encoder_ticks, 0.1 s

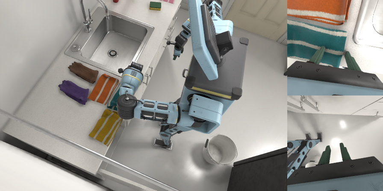R joints 73 83 -128 122 42 -44 51, 176 -414 780, 3 0 -100, 18 -98 0, 30. L joints 94 15 -110 100 75 -75 80, 410 45 931, 16 8 -98, -14 -98 -10, 65. Torso joints 521. Base. Camera 199 672 2173, 7 -43 -90, -95 -31 7
2883,2994,595,3442,2529,1549,2631,30,3121,2224,800,3190,2896,1197,2962,65,521,0,0,2048

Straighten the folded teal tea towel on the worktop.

2883,2993,595,3441,2530,1549,2630,30,3112,2222,796,3184,2887,1202,2962,65,522,0,0,2048
